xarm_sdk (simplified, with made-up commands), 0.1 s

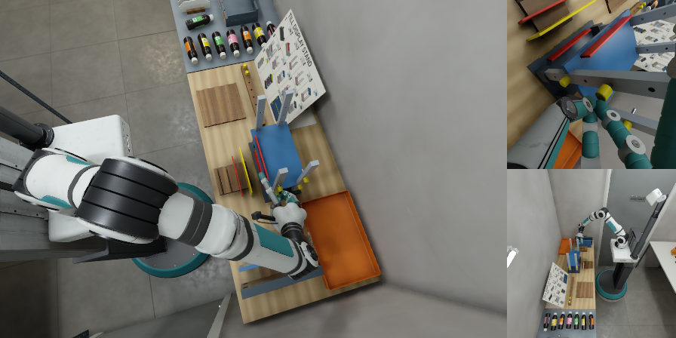R 590 -132 246, 17 72 -68, 97 1 26, 0, tips 0 -6 147, 111 -36 130, 7 6 150, -6 5 150, -111 -36 130. Base. Camera 433 -253 1026, 11 29 -95, 96 -26 3
arm.set_servo_cartesian([590.4, -132.1, 245.9, 159.3, -43.6, 105.5])
arm.set_gripper_position(0)
arm.move_thumb(0.0, -5.6, 147.3)
arm.move_index(111.5, -36.0, 130.1)
arm.move_middle(6.5, 6.3, 149.9)
arm.move_ring(-5.8, 5.0, 150.5)
arm.move_little(-110.9, -35.9, 130.5)
base.move(0.0, 0.0, 0.0)

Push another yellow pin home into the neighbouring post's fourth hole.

arm.set_servo_cartesian([590.7, -125.5, 245.8, 159.3, -43.6, 105.5])
arm.move_thumb(0.0, -1.0, 144.5)
arm.move_index(108.0, -35.0, 133.6)
arm.move_middle(2.3, 3.4, 144.8)
arm.move_ring(0.4, 0.3, 147.3)
arm.move_little(-108.0, -35.4, 133.3)
base.move(0.0, 0.1, 0.0)
